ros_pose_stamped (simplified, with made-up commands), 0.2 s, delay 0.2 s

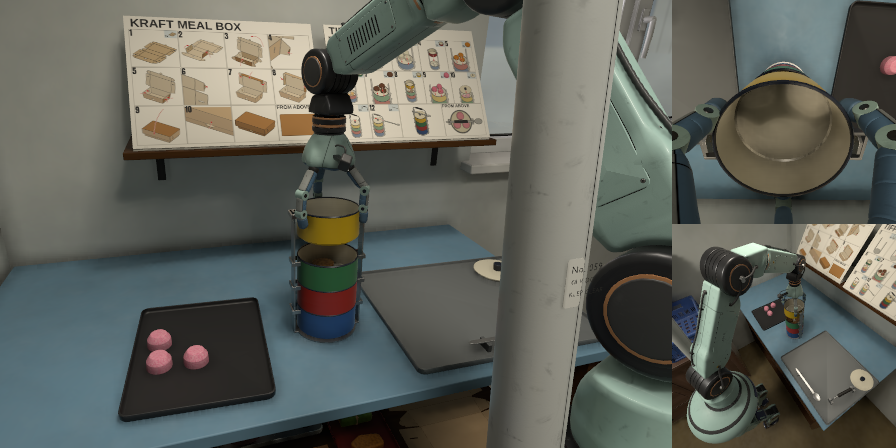R 492 178 248, -2 0 -100, 50 86 -1, 113, tips 0 -66 148, 56 31 147, -56 31 147. Base. Camera -277 431 545, 88 -31 -37, -32 -95 3
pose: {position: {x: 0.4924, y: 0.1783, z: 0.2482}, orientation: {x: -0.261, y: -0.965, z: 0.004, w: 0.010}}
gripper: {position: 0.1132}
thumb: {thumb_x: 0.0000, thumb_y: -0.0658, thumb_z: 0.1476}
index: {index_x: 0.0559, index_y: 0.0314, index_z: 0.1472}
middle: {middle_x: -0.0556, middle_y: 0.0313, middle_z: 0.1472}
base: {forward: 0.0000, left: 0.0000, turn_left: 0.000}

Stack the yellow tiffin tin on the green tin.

pose: {position: {x: 0.4925, y: 0.1784, z: 0.2190}, orientation: {x: -0.265, y: -0.964, z: 0.002, w: 0.014}}
gripper: {position: 0.0982}
thumb: {thumb_x: 0.0000, thumb_y: -0.0518, thumb_z: 0.1485}
index: {index_x: 0.0330, index_y: 0.0202, index_z: 0.1472}
middle: {middle_x: -0.0325, middle_y: 0.0191, middle_z: 0.1470}
base: {forward: 0.0000, left: -0.0001, turn_left: 0.000}
